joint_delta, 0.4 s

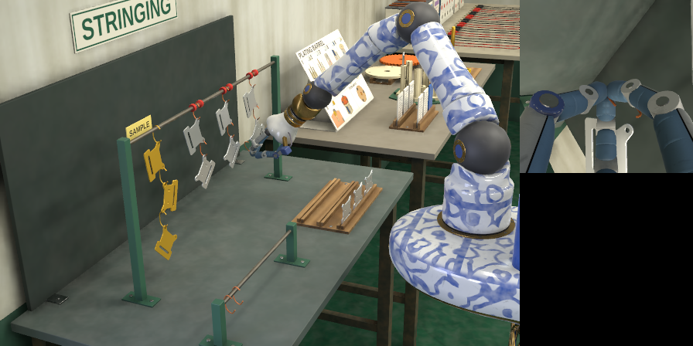R joints 49 46 32 96 20 3 -59, 680 -218 154, 71 1 -71, 70 10 70, 0, tips 0 -7 146, 8 4 146, -7 4 147. Torso joints 511. Base. Camera -138 1449 855, 40 -83 -38, -90 -42 -4

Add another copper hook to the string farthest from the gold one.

R496500497497501499501500t500501499i497498498m504498498 B500500500
